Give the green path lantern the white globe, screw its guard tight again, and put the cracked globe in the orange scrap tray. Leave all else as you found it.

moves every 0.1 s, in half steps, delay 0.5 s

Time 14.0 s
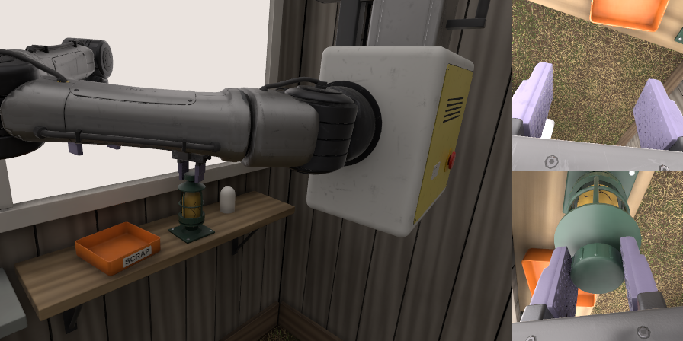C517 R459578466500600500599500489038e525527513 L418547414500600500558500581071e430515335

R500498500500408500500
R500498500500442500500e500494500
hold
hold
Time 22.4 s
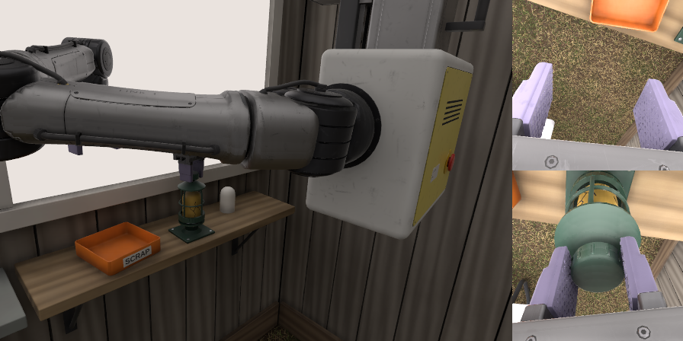C517 R459576466500600500540500592047e525526513 L418546414500600500558500581071e430515335

R500500500500588500500
R500498500500606500500
R500500500500614500500
R500500500500616500500e500500500
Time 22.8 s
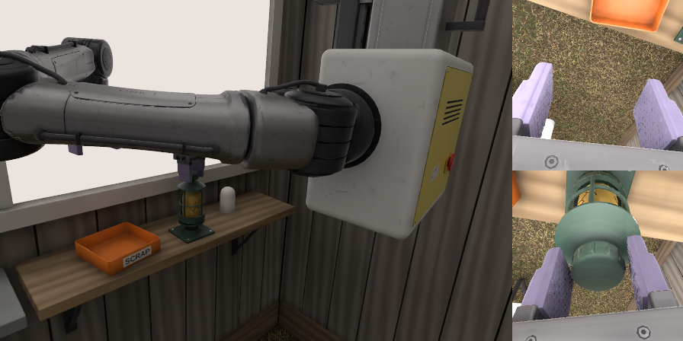C517 R459577466500600500544500590049e525526513 L418546414500600500558500581071e430515335

R500502500500616500500
R500500500500616500500
R500502500500616500500e500502500
R500500500500618500500
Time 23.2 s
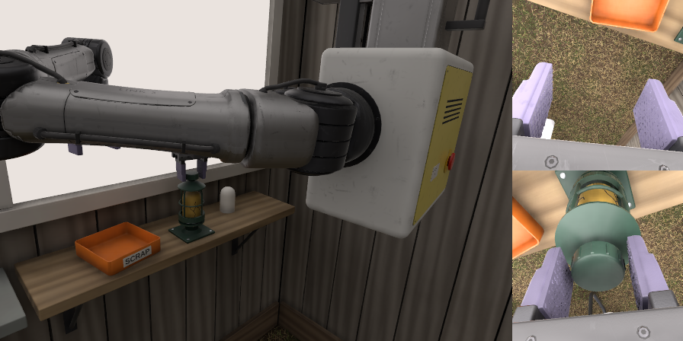C517 R458576466500600500592500540049e525526513 L418547414500600500558500581071e430514335

R500498500500618500500
R500500500500618500500
R500500500500616500500e500502500
R500500500500616500500
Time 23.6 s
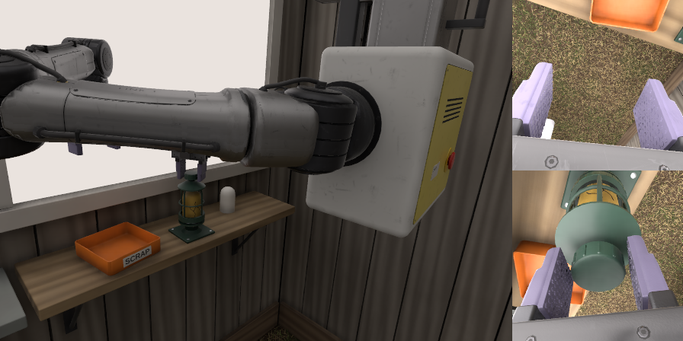C517 R458577466500600500591500459049e525526513 L418547414500600500558500581071e430514335

R500498500500616500500
R500500500498616500500
R500500500500616500500e502506500
R500500502500616500500
